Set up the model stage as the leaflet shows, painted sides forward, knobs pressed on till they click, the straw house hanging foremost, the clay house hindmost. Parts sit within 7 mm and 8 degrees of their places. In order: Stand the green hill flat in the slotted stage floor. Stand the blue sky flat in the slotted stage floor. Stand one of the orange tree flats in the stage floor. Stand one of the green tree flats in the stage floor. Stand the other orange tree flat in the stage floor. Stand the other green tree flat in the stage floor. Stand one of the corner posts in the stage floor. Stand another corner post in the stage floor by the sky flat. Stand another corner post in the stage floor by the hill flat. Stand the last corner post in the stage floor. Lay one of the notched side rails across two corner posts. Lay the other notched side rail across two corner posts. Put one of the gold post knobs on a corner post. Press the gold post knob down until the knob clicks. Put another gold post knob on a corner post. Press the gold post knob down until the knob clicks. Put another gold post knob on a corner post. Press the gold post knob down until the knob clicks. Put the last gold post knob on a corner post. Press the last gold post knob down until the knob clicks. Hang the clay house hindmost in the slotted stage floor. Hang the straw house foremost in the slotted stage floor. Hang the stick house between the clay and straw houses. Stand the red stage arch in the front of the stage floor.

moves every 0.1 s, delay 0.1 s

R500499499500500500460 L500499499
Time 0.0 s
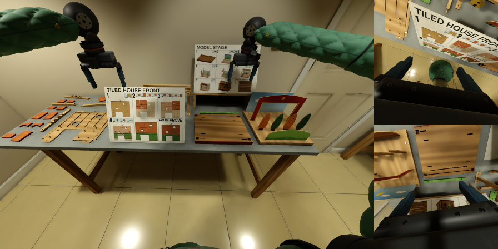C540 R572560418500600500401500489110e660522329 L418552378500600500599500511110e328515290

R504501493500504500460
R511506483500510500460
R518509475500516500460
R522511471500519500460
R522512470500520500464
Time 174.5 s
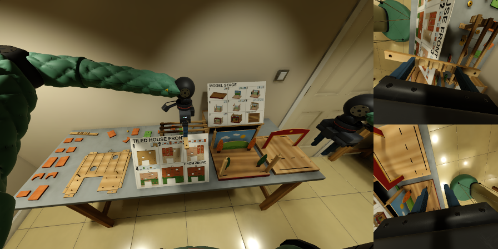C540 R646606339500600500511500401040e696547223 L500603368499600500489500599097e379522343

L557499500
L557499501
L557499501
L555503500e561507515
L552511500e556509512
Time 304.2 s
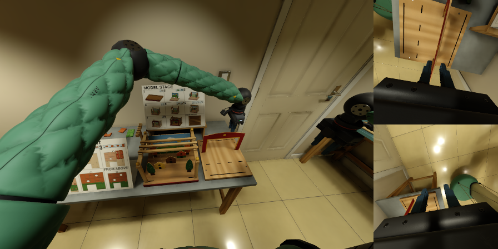C540 R645605339500600500511500401040e695547223 L567624390500600500489500599021e453520357

hold
L499500499
L499510498
L499521498
L499527499
L500526499
L500516498
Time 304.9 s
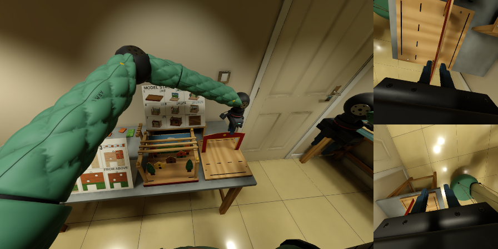C540 R645605339500600500511500401040e695547223 L567631390500600499489501599021e454525358

L499505498501500500500
hold
L499498498501500500479
hold
hold
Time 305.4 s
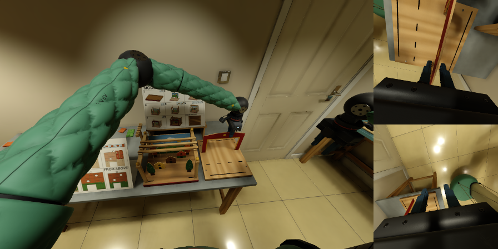C540 R645605339500600500511500401040e695547223 L567636390500600500489500599021e455527358

hold
L499496499
L499487499
L499478499
L499476498
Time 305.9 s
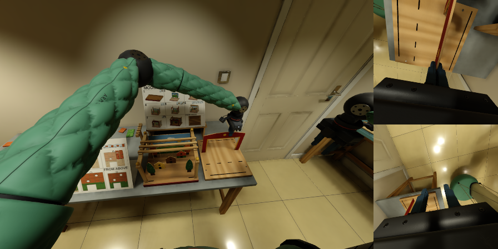C540 R645605339500600500511500401040e695547223 L567634390500600500489500599003e455526358

L498480497
L499482495
L500481493
L500471488e503487497
L500460482e501479495
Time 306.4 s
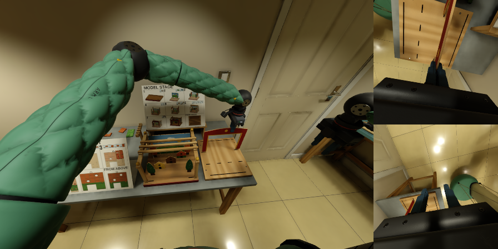C540 R645605339500600500511500401040e695547223 L568624388500600501489499599003e453521357

L500450477e500473493
L500447474e499473492
L497444474e496471491
L491446475499500500500e491473491
L483448477
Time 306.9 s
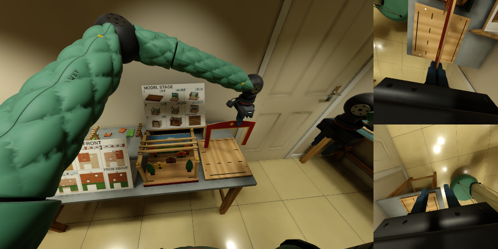C540 R645605339500600500511500401040e695547223 L568601377500600501489499599003e449504353

L474450478
L466452481
L461456482
L458459484
L458460485e464480487
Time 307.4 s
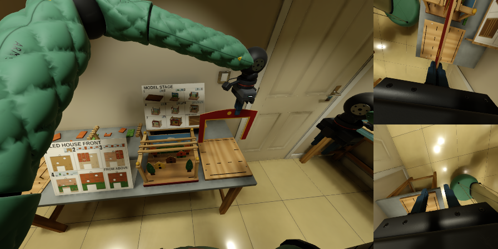C540 R645605339500600500511500401040e695547223 L555576367500600501489500599003e433489347

L462464486
L468470488
L480482492
hold
hold
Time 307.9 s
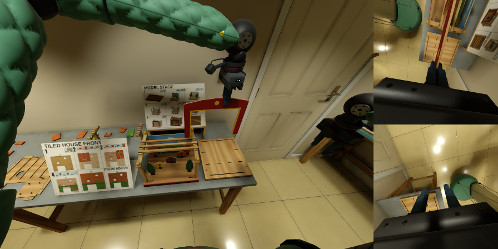C540 R646605340500600500511500401040e696547223 L539561361500600500489500599003e416480340

hold
hold
hold
L497497497
L497498497
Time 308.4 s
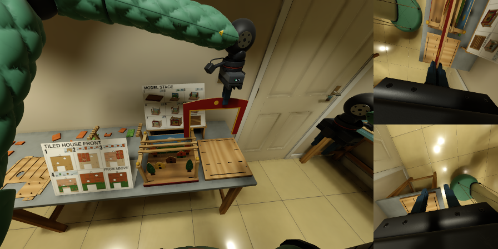C540 R645605339500600500511500401040e695547223 L538561361500600500489500599003e415480340

hold
hold
hold
B500504500
B500516500
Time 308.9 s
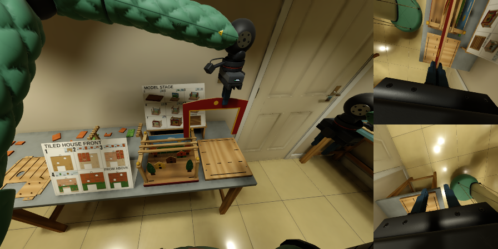C540 R646605340500600500511500401040e696547223 L538561361500600500489500599003e415480340

B500532500
B500545499
B501553499
B502556498
B501549499
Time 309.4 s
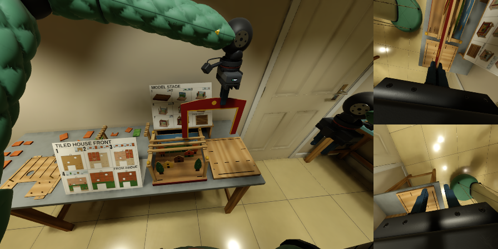C540 R643605339500600500511500401040e694547223 L536561360500600500489500599003e411480339

B500536501
B499519502
hold
hold
hold
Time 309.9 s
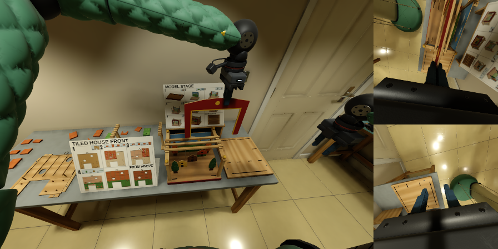C540 R648605339500600500511500401040e698547222 L540561361500600500490500599003e420480340

hold
hold
hold
hold
hold
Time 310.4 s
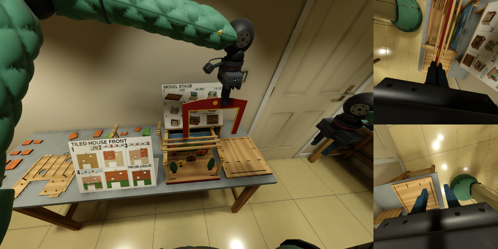C540 R645605340500600500511500401040e696547223 L538561361500600500489500599003e415480340

hold
hold
L494506483501500500500
L489515467502500500500
L487521455503500500500
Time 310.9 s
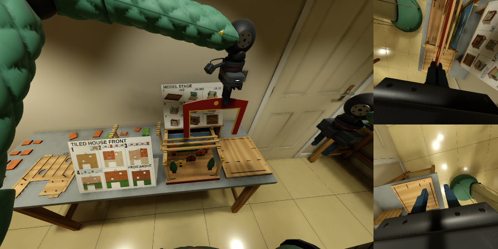C540 R645605339500600500511500401040e695547223 L538562359500600500489500599003e414480339

L488522452503500500500e504495498
L489525453503500500500e507494498
L489530455503500501500
L487537461503500501500
L486542468503500501500
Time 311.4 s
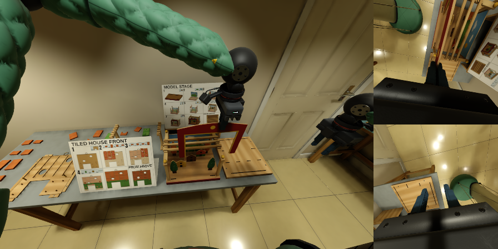C540 R646605340500600500511500401040e696547223 L533575337500600506489494599003e415476337

L485547480503500500500
L485551488503500500500e517516512
L486552495503500500500e518518513
L487552498504500500500
L487553498504500500500
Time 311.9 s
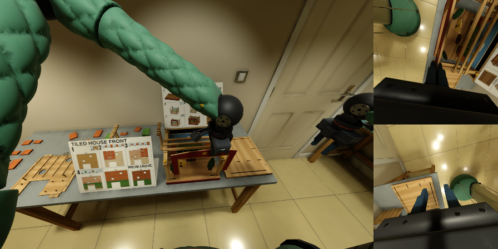C540 R645605340500600500511500401040e696547224 L526600327499599512489488599003e420481341

L487551500503500501500
L488546504503500501500e514527516
L490538509e509524513
L493524515e503517508
L495512519501500500500
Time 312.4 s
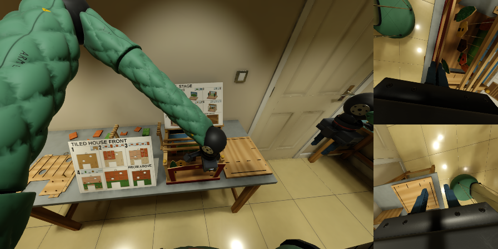C540 R645605340500600500511500401040e695547223 L521626329498599517490483598003e426494349

L497504514
hold
hold
hold
hold
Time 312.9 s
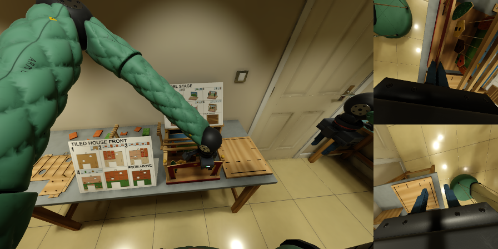C540 R646605339500600500511500401040e696547223 L520629335498598517490483598003e425496350

hold
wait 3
L499499500
hold
hold
hold
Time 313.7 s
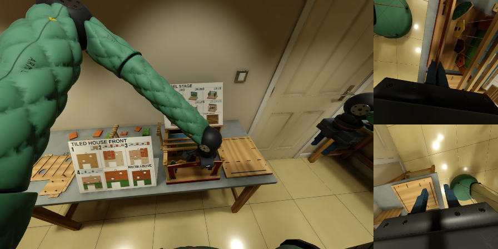C540 R646605340500600500511500401040e695547223 L520629335498598517490483598003e425496350

L499499498
L498501497
L498502497
L499502498
L500500496
L500500495
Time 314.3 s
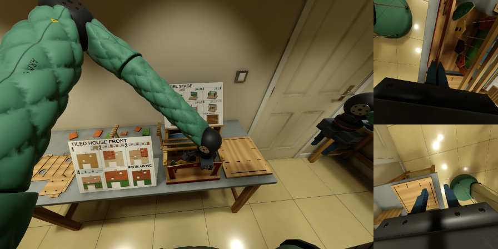C540 R646605340500600500511500401040e696547223 L519630334498598517489483598003e425497350

L499499501496500500500
L498499509491500499500
L497499515488500499500
L497500515490500499500
L498501512492500499500e490513504
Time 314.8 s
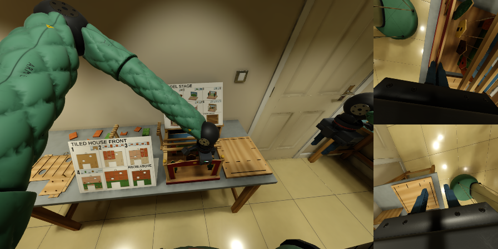C540 R645605340500600500511500401040e695547223 L519631338499600506490494599003e420500351

L499501508495500499500
L499500504
hold
hold
hold
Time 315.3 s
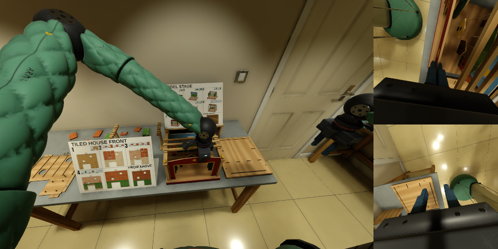C540 R646605339500600500511500401040e696547223 L519632342500600500490500599003e416504351

L499503499
L499507499
hold
L499501499500500500514
hold
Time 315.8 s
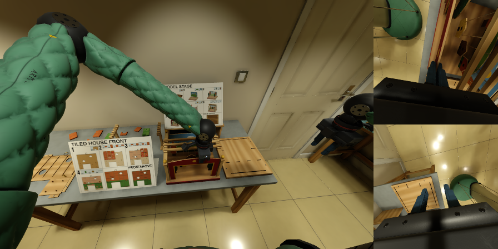C540 R646605339500600500511500401040e696547223 L519634342500600500490500599003e416505352

hold
hold
L499497499
L499488499
L499478498
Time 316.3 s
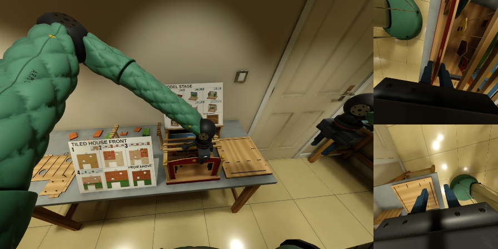C540 R646605339500600500511500401040e696547223 L519633342500600500490500599017e416505352

L499477498
L500481497
L500486495
L500488492500500500540
L500487488500500500540e506492497
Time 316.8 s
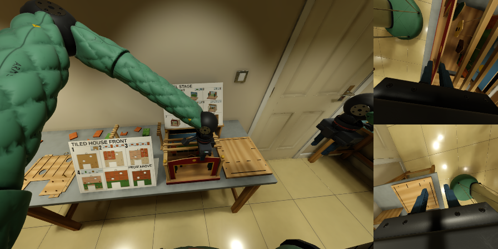C540 R646605340500600500511500401040e696547223 L519624341500600500490500599017e414500350

L501484482500500500540
L502479473500500500540
L502472464500500500540
L502469458500500500540
L502468458500500500540e510477491
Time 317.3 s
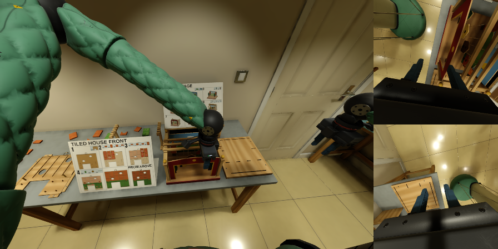C540 R646605339500600500511500401040e696547223 L520614328500600500490500599072e415492346

L502468456500500500527
L503469457
L502477460
L502486468
L500494480
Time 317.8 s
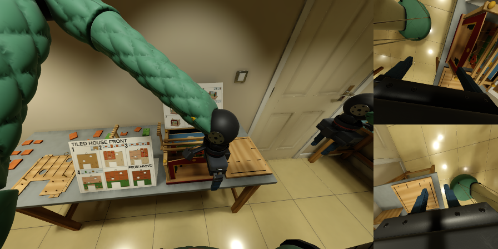C540 R646605340500600500511500401040e695547224 L522600308500600501490499599110e419480341

hold
hold
hold
hold
hold
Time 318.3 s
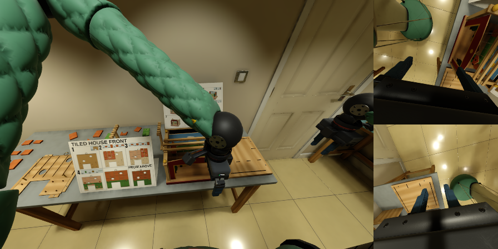C540 R645605340500600500511500401040e696547224 L522600305500600500490500599110e421479340

hold
hold
hold
hold
hold
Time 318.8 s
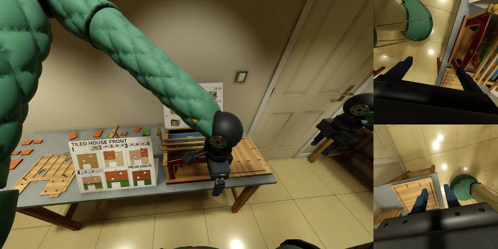C540 R646605340500600500511500401040e695547224 L522600305500600500490500599110e421479341

hold
hold
hold
hold
hold
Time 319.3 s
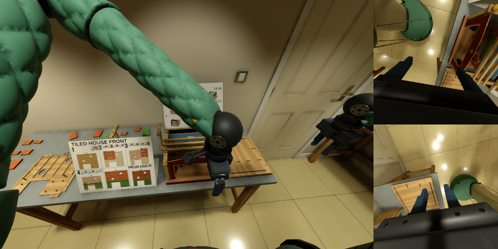C540 R646605340500600500511500401040e696547224 L522600305500600500490500599110e421479341

done
